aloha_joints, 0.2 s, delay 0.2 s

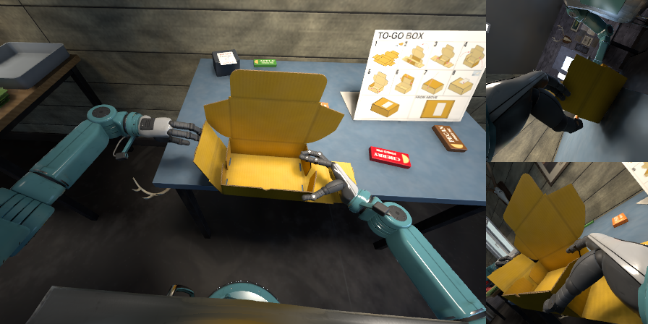R joints 2 33 -14 99 126 -33 -19, 451 -146 867, 7 99 -14, 99 -5 13, 96, tips 15 -19 119, 21 101 126, 16 116 119. L joints 44 39 -32 70 131 -77 -109, 521 181 910, 25 -71 -66, 25 71 -66, 56, tips 15 -11 124, 21 -82 126, 4 -83 125. Torso joints 279. Base. Head 4 54. Camera 150 5 1325, 59 4 -81, 7 -100 0
[0.774, 0.689, -0.566, 1.229, 2.287, -1.339, -1.911, 0.59, 0.015, -0.011, 0.124, 0.021, -0.082, 0.126, 0.004, -0.083, 0.125, 0.028, 0.579, -0.241, 1.734, 2.207, -0.570, -0.337, 1.00, 0.015, -0.019, 0.119, 0.021, 0.101, 0.126, 0.016, 0.116, 0.119, 0.279, 0.000, 0.000, 0.000, 0.070, 0.942]

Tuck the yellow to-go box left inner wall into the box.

[0.809, 0.621, -0.652, 1.312, 2.245, -1.200, -1.746, 0.59, 0.015, -0.011, 0.124, 0.021, -0.082, 0.125, 0.004, -0.083, 0.125, 0.036, 0.593, -0.266, 1.718, 2.203, -0.551, -0.289, 1.00, 0.015, -0.018, 0.120, 0.021, 0.103, 0.126, 0.004, 0.113, 0.121, 0.279, 0.000, 0.000, 0.000, 0.072, 0.942]
